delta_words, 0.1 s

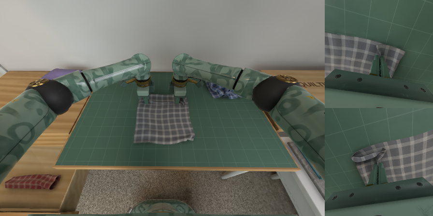R 75 465 413, -1 100 0, -1 0 -100, 2. L -82 466 415, 0 100 0, 0 0 100, 2. Base. Head 0 52. Camera 1282, 0 78 62, 100 0 0

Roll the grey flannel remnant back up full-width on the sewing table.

R right 0 tipaway 0 close 2 L right 0 tipaway 0 close 2 E500500
